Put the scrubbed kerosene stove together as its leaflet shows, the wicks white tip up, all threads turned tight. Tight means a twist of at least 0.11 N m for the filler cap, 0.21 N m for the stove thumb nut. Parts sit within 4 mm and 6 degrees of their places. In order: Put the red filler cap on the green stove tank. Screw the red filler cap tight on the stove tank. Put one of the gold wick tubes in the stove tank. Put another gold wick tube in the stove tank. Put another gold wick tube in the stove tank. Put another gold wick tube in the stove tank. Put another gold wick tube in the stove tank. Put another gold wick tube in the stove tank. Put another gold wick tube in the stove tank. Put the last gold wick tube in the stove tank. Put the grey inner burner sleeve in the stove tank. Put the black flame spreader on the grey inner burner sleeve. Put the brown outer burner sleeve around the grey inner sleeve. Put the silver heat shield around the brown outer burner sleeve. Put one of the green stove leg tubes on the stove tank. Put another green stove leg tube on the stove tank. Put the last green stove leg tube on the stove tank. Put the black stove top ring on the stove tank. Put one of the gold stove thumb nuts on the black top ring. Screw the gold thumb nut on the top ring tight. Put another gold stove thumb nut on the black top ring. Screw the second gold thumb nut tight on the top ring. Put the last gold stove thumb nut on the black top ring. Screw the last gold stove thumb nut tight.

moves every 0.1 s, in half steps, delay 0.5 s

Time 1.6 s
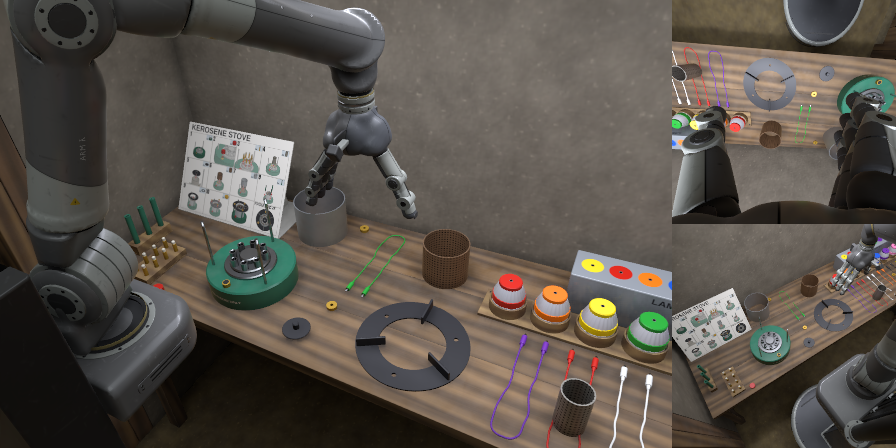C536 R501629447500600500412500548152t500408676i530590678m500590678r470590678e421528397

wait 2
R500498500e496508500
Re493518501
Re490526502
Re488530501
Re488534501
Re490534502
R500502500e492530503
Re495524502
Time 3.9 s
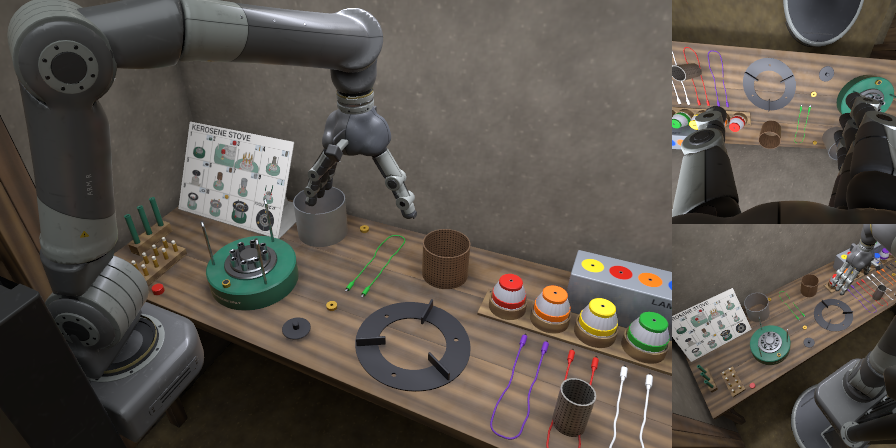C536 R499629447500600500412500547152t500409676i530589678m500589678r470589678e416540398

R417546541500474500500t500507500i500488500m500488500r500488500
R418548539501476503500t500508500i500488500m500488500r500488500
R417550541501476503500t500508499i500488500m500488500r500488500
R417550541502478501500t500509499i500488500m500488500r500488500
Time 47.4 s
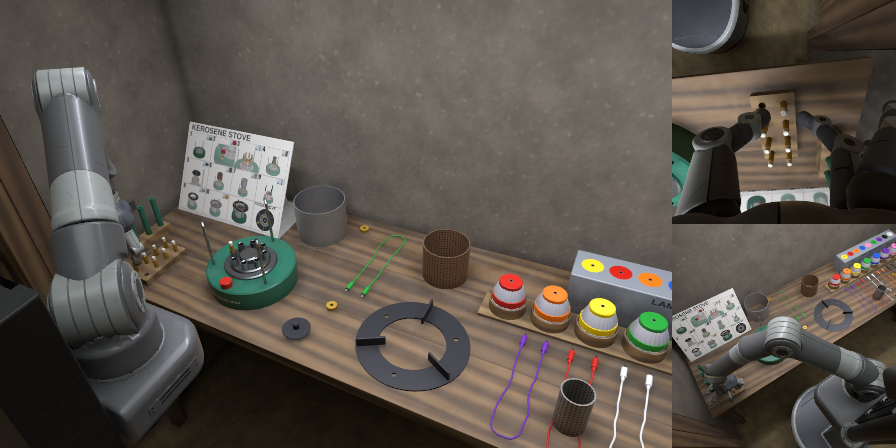C536 R336719533500600500422500562036t500469676i530624657m500528678r470623658e371581472

R500526500t500505500m500495500
R501512498t500505500m500495500
Rt500505500m500495500
R500502500t500505500m500494500
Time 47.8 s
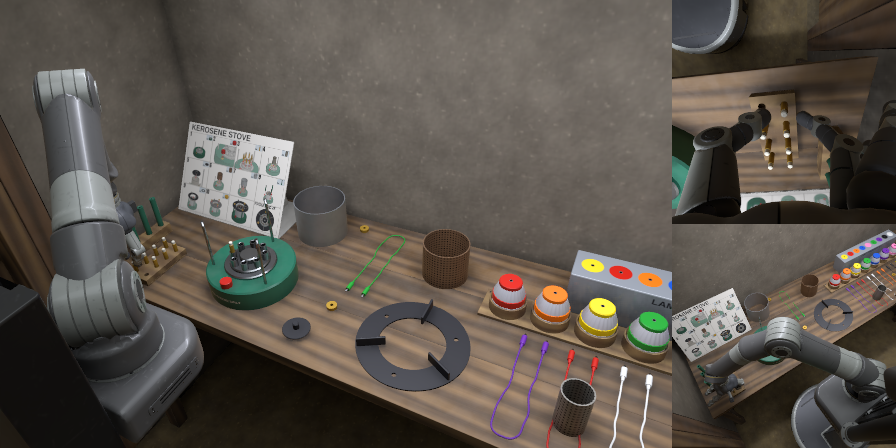C536 R336722533500600500422500563031t500471676i530624657m500526678r470623658e371582473

Rt500505500m500495500
Rt500505500m500494500
Rt500505500m500494500
Rt500501500m500498499
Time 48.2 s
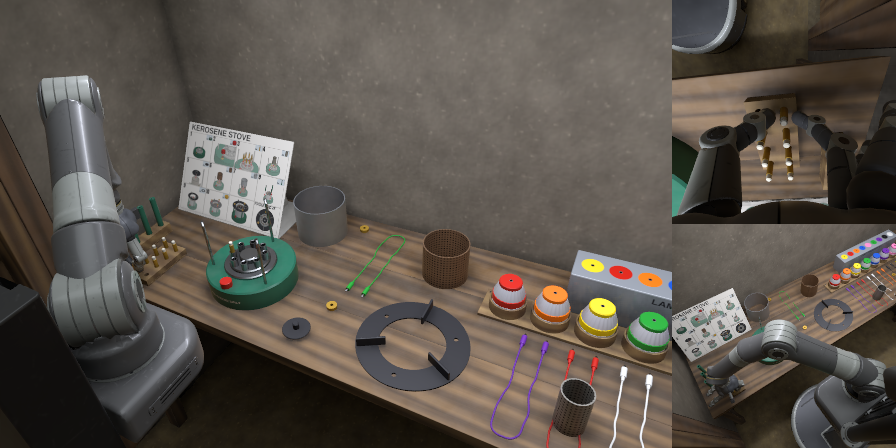C536 R336727534500600500422500563020t500477676i530624657m500520678r470623658e370586475

Rt500503498i500498501m500494497r500500499
Rt500506497i500493506m500490495r500497503
Rt500507497i500492506m500488495r500493506
R500496500i500492506r500492506
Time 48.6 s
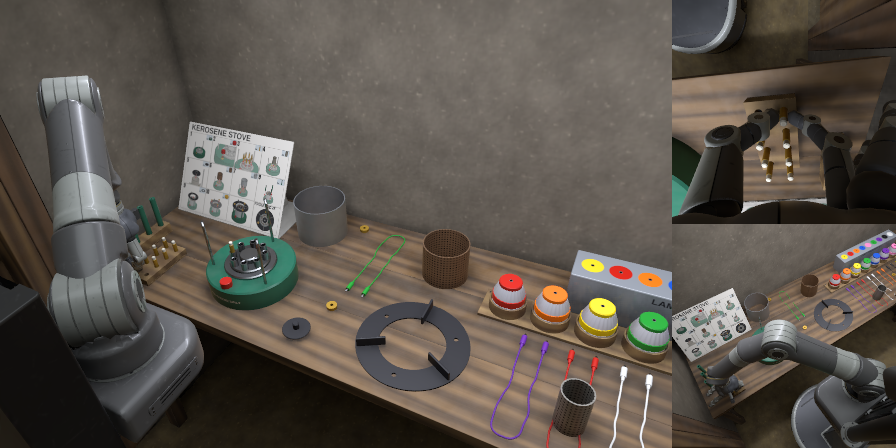C536 R336727534500600500422500563009t500482676i530624657m500515679r470623658e370586475

R500482500i500492506r500491507
R501466498i500492505r500493505
R503452499501502503500i500492505r500493504
R504440500501504503500i500492505r500496502
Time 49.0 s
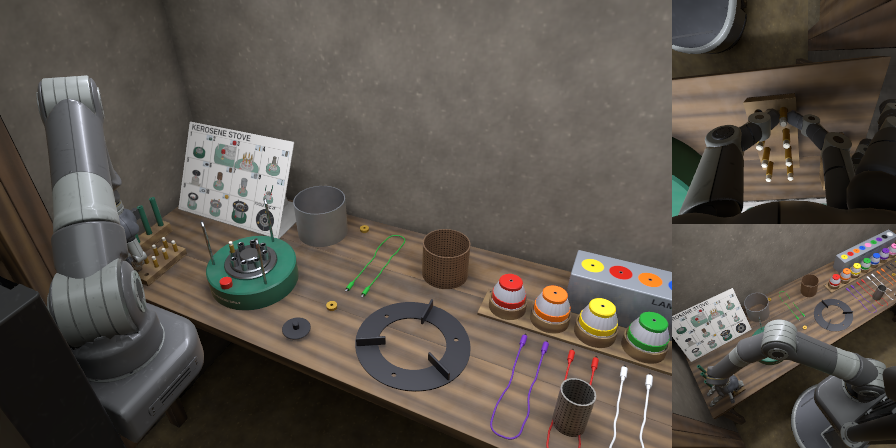C536 R336727534500600500422500563007t500483675i530620660m500513678r470620661e370586475

R513424497500512500500i500492504r500495503
R521410493500522500500i500492504r500493504
R533404492500528500500i500493504r500493504
R545408491500534500500
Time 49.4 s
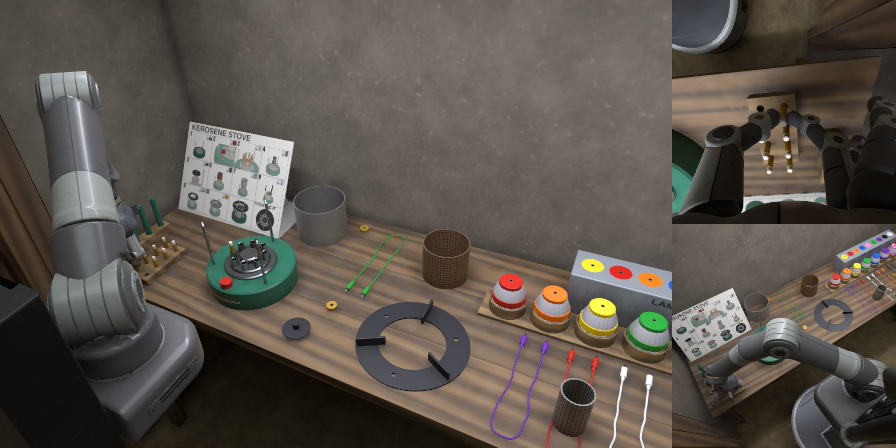C536 R336723534500600500422500563007t500483675i530612667m500513678r470612668e371583474

R553414489500536500500i500496503r500496502
R561420486499536502500
R571424484500536500500
R576432482498536499500
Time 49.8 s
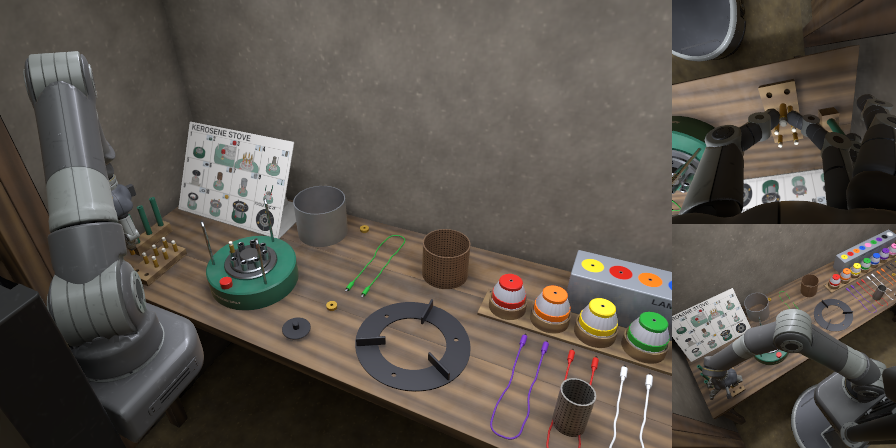C536 R339704533499600502430498571007t500483675i530601673m500513678r470603673e374572467

R581440482498536499500i500498500r500498501
R586448481500536500500
R591456479500538500500
R594464478500538500500
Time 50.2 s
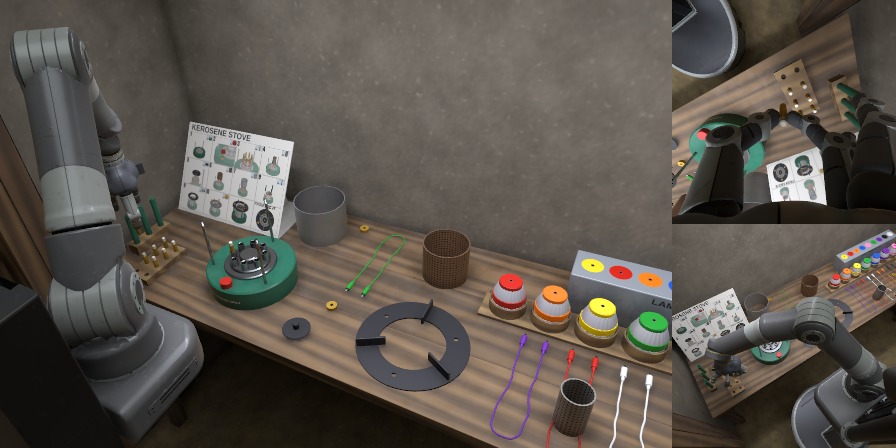C536 R352685530499600503452497588007t500483675i530596676m500513678r470598675e381560455

R598478478498540499500
R598492478498542499500
R598510480500544500500
R596528479501544498500
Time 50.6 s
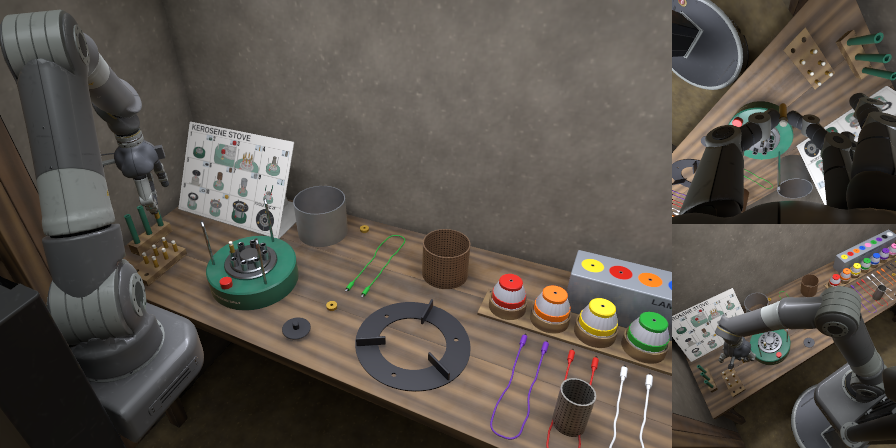C536 R368673527499600503475497597007t500483675i530594676m500513678r470597676e387551443

R586548481501544498500
R571568484501544498500
R554584487501540498500e501520543
R538588492501534498500
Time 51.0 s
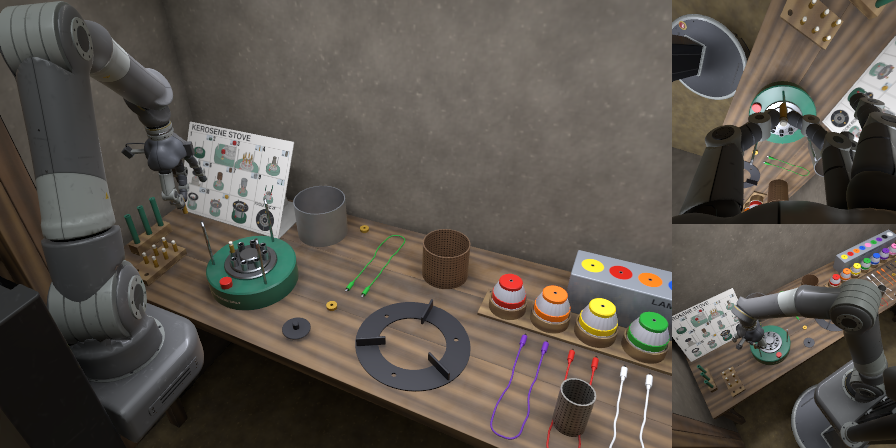C536 R392668522500600504510496599007t500483675i530594676m500513678r470597676e392547436

R521582495503522499500
R511572496503512499500
R505556498
R502542501
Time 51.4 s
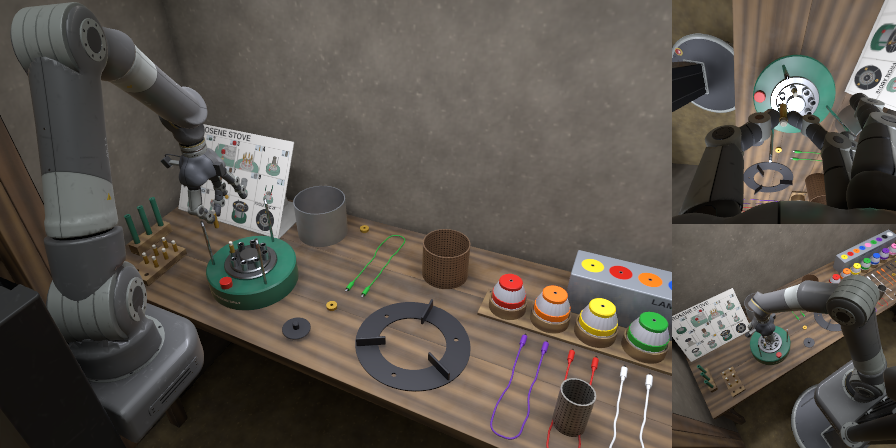C536 R409680518502600504542496591007t500483675i530594676m500513678r470597676e396548438

R500524500
R499510497
hold
hold
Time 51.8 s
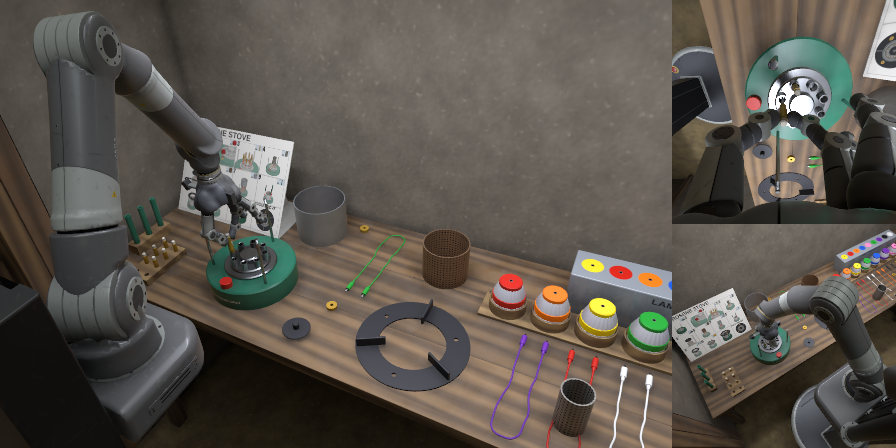C536 R413696517502600504555495583007t500483675i530594676m500513678r470597676e396554449

hold
R500502500497502501500
R500506500495502502500
R500518500495500502500
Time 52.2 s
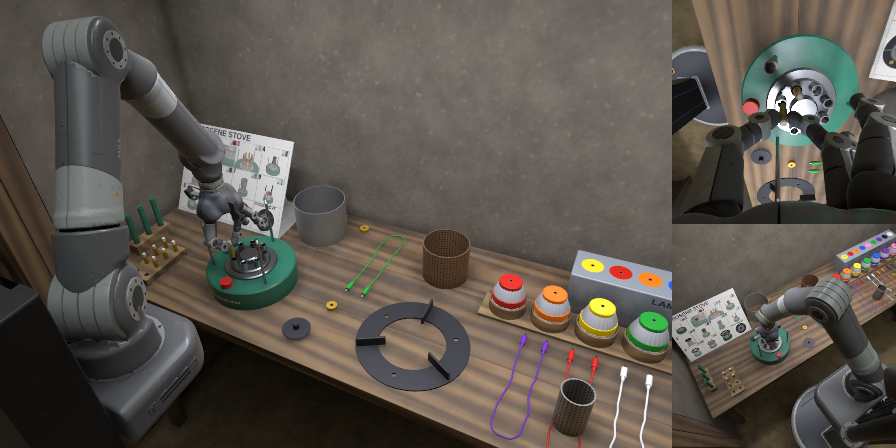C536 R414702517503600504555495583007t500483675i530594676m500513678r470597676e397557453

R500528500
R501530498
R501524498
R500514500
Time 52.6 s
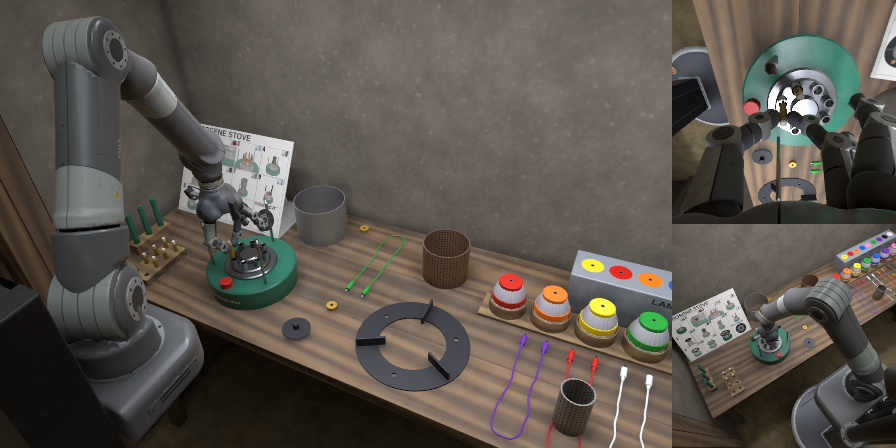C536 R414702516503600504556496583007t500483675i530594676m500513678r470597676e397557453

hold
hold
hold
Rt500504499m500495498
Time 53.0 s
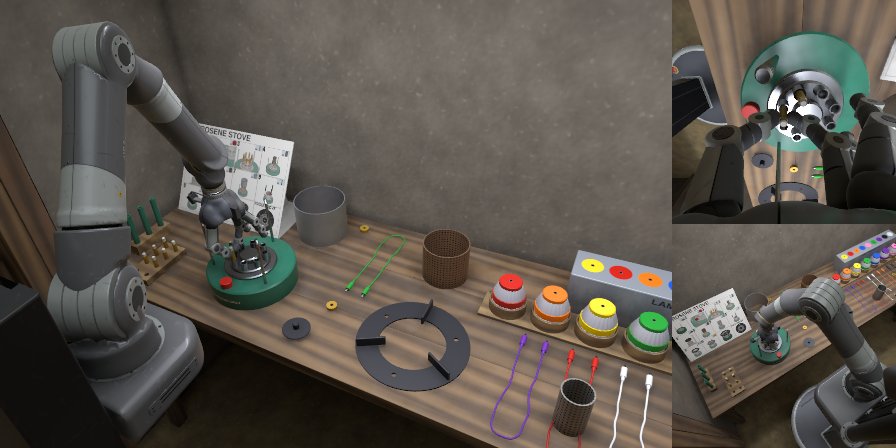C536 R414708516502600501556498583007t500483675i530594676m500513678r470597676e398560457

R500502500t500501500m500499500
Rt500498500m500501500
Rt500497500m500502500
Rt500496500m500503500
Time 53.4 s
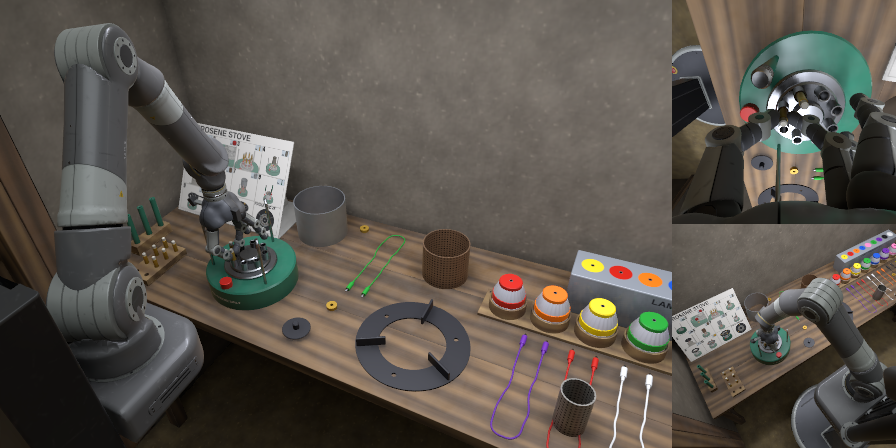C536 R414709517502600501556498583007t500483675i530594676m500513678r470597676e398561458

Rt500494500i500509496m500507500r500508496
Ri500516492r500516491
Rt500497500i500521488r500521487
R501498498t500497500i500519488m500504500r500517488
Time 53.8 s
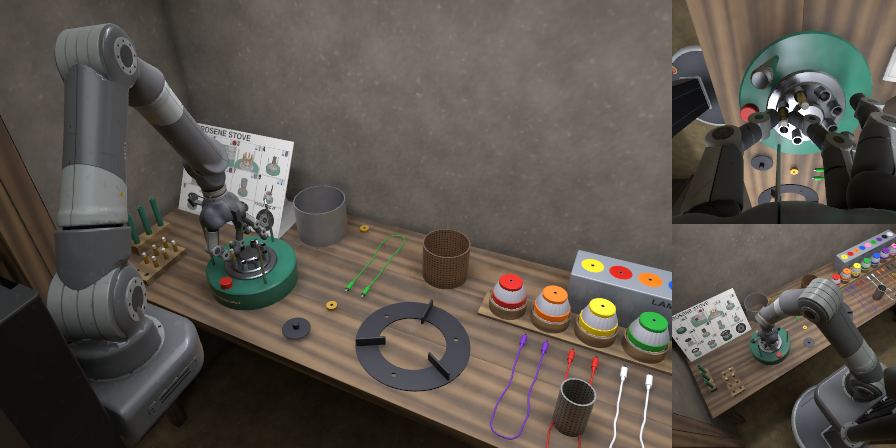C536 R414709517502600501556498583010t500482676i530594676m500515678r470597676e398561458

R501478498t500493500i500514490m500507500
R500452500t500494500i500508493r500507494
R496428500500504500500i500504496r500505496
R490412502499508502500i500503497
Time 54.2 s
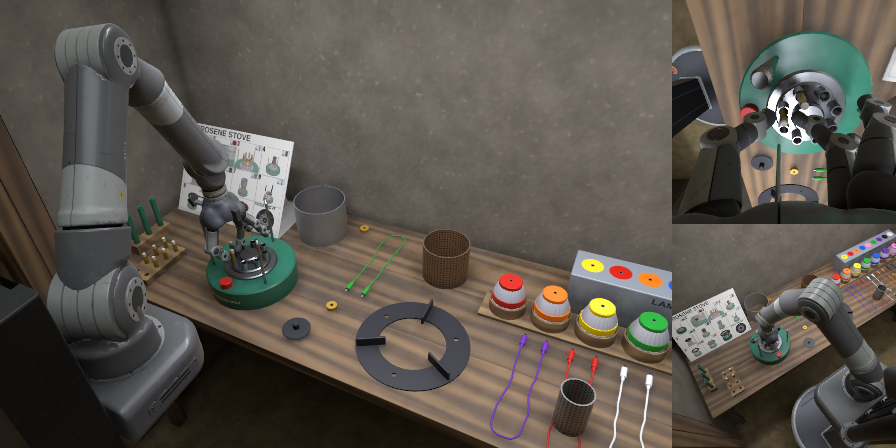C536 R414709517502600501556498583020t500477676i530602672m500520678r470604672e398561458

R476408508499514502500
R461414514498520499500
R437436522498526499500
R418462528497528501500i500505496
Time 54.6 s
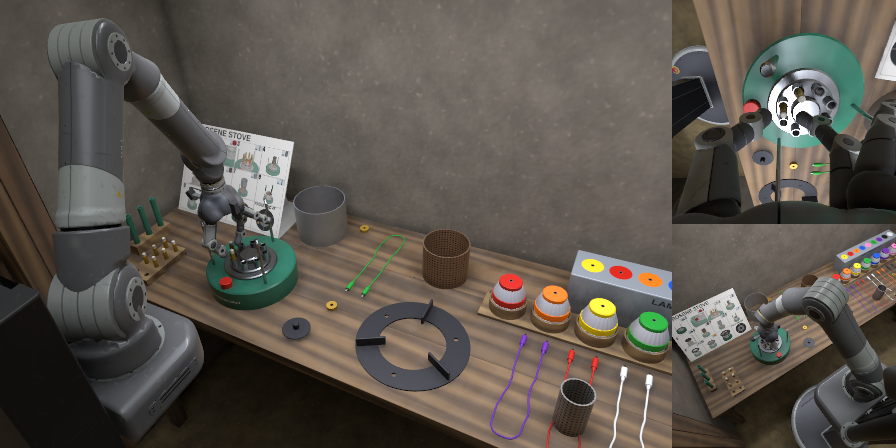C536 R414702516502600502556498583033t500471676i530621660m500527678r470622660e397558455

R408492532499526502500
R406518531500524500500i500502498
R409536530500524500500
R413546530499522502500
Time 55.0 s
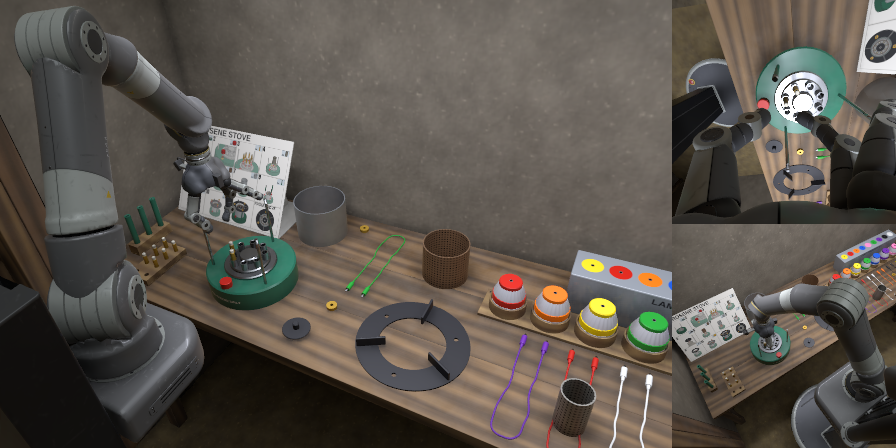C536 R409684518501600502564498577035t500470676i530622660m500528678r470624657e394551443

R418556528501520503500
R422560526502520501500
R426564523502520501500
R427568524502520501500
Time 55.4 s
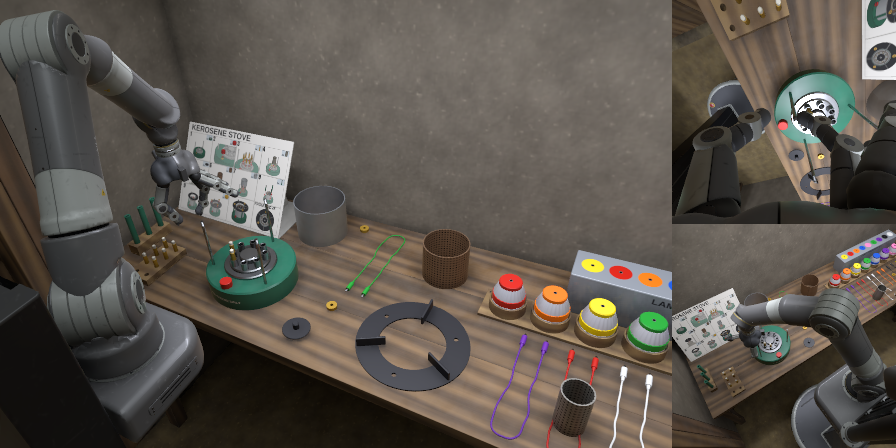C536 R387682525502600500580498560035t500470676i530625657m500528678r470624657e385552445

R433570522502520501500
R440570521502520501500
R450564515501516503500
R462556512501512503500
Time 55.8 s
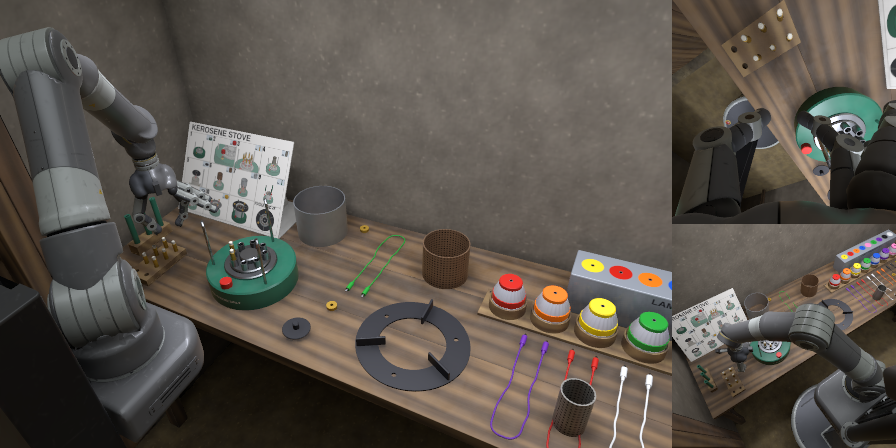C536 R369694531501600500589499546035t500470676i530625657m500528678r470624657e376560454

R478546509
R489536504502502501500
R497522501
R500510500
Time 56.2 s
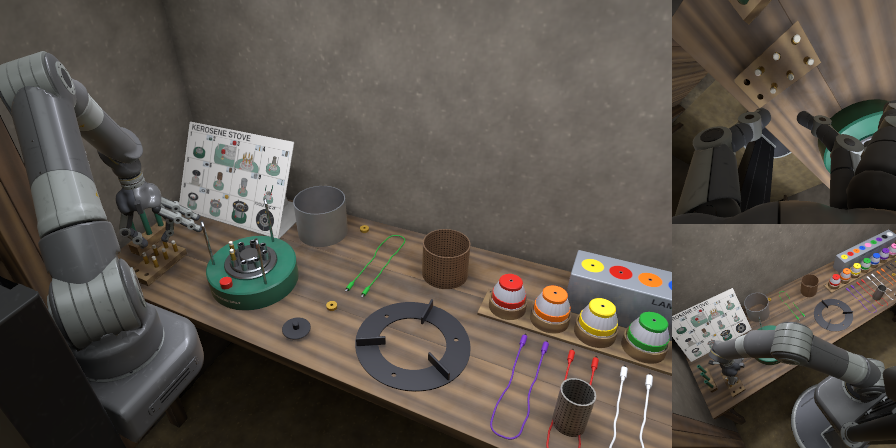C536 R356708535501600499594499534035t500470676i530625657m500528678r470624657e365572463

hold
hold
hold
R502520501t500505500m500494500
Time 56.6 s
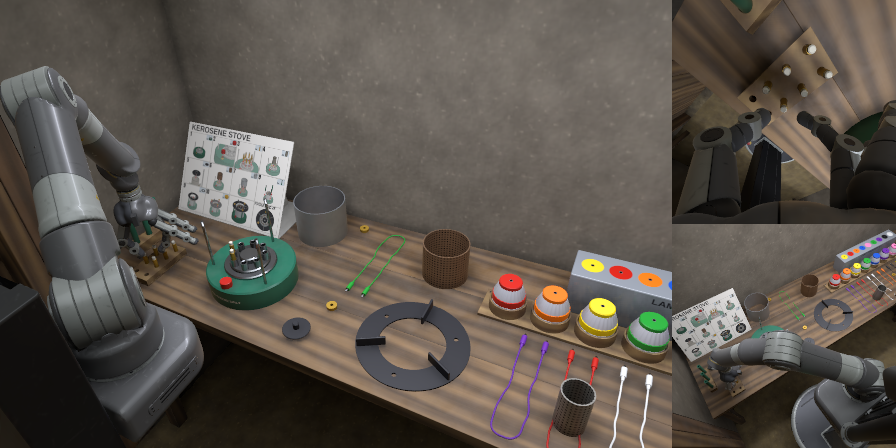C536 R350719537500600500596500528035t500470676i530625657m500528678r470624657e361580468

R501538503
R499538502t500505500m500494500
R499526502t500505500m500494500
R500512500t500505500m500494500
Rt500505500m500494500
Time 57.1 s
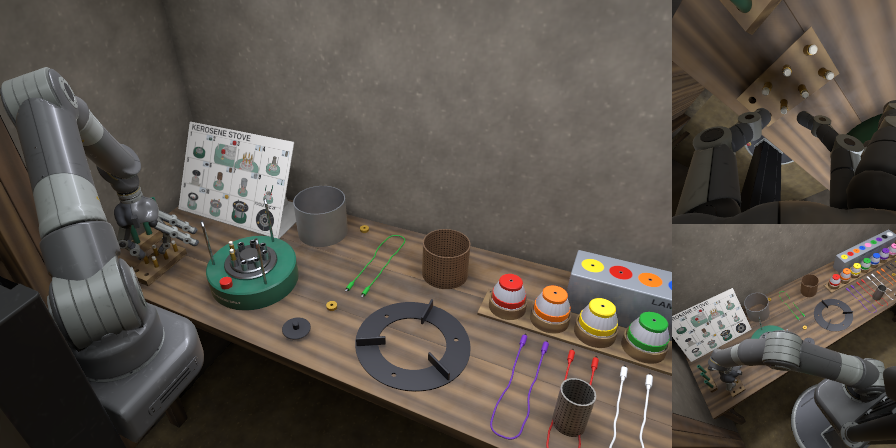C536 R350719537500600500596500528035t500470676i530625657m500528678r470624657e361580468

Rt500505500m500494500
Rt500505500m500494500
Rt500505500m500494500
Rt500502500m500497499
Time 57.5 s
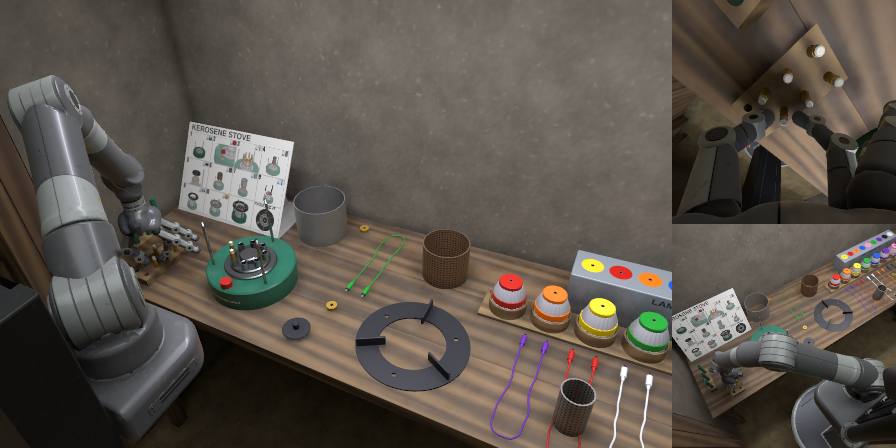C536 R350727538500600500596500528021t500476676i530625657m500520678r470624657e360585471

Rt500502499i500498501m500495498r500499501
Rt500505498i500494505m500490496r500496504
Rt500507497i500493506m500487494r500493506
Ri500492506r500491507
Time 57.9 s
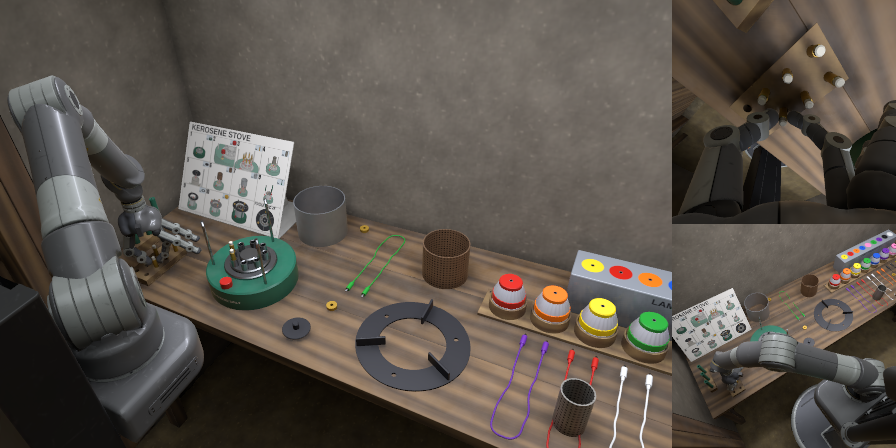C536 R350727538500600500596500528010t500481676i530625657m500514679r470624657e360585471

R500498500t500508497i500492506r500491507
R500482500i500492506m500488495r500494504
R500464500i500492505r500497502
R501450498i500492505
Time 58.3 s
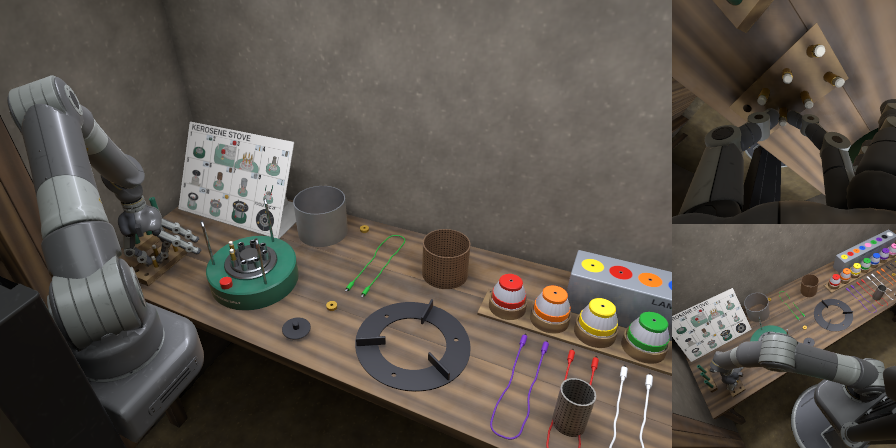C536 R350727538500600500596500528007t500482676i530621660m500513678r470622659e360585471

R503440499501500498500i500492505r500502499
R508422497i500492505
R516408495i500492504
R529400492i500493503
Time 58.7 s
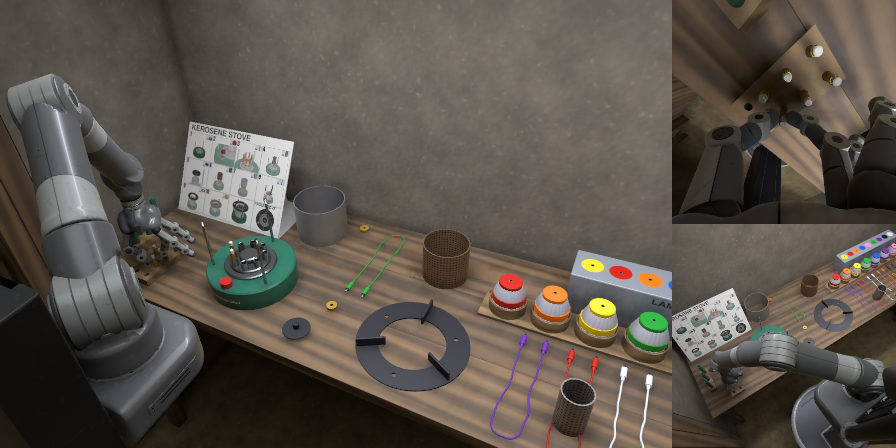C536 R350724538500600500596500528006t500482676i530612667m500512678r470608671e360584471

R538404488
R548410484499500497500i500497502
R558416482
R569424479
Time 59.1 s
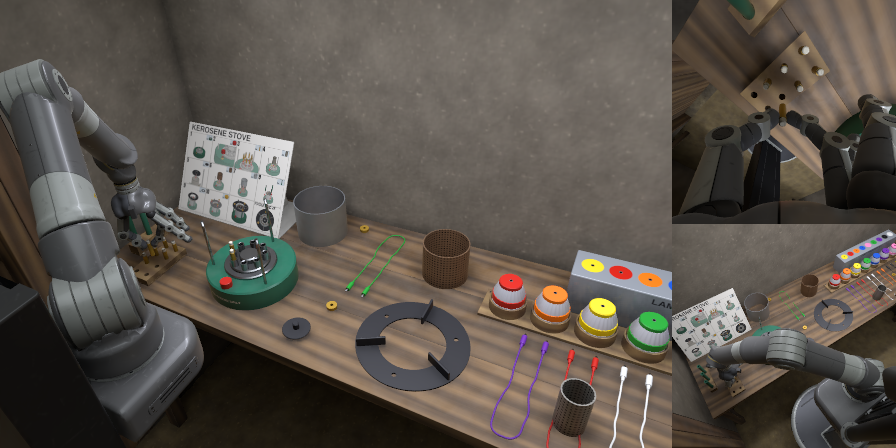C536 R351709537501600501596499528006t500482676i530602673m500512678r470608671e362576465

R579434477
R584444475
R588452473499500497500
R593464471
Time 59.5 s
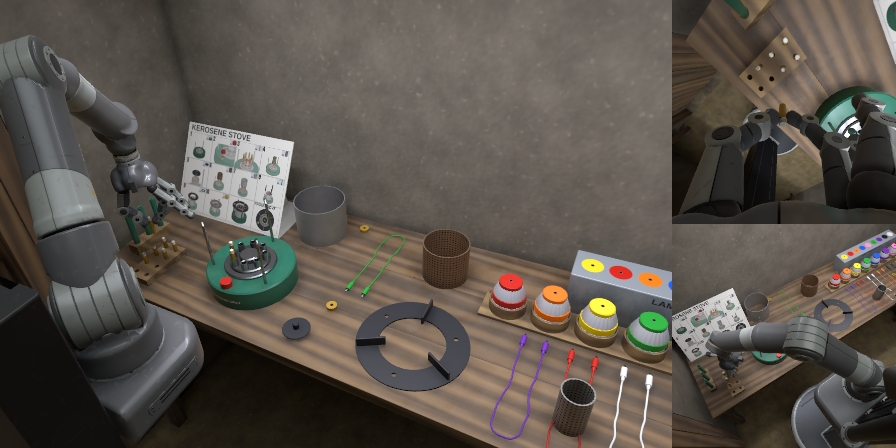C536 R359691535501600501596498528006t500482676i530596675m500512678r470608670e368563455

R598476471
R599488472
R599498472
R598514471499502497500
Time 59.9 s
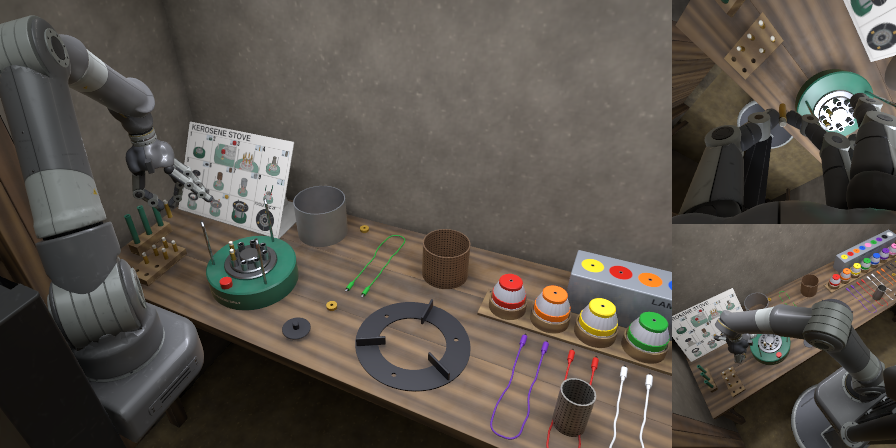C536 R377674529502600501596498528006t500482676i530595677m500512678r470608670e377554445

R595528472
R588544473499500497500
R580558475e516514526
R566574480501500498500
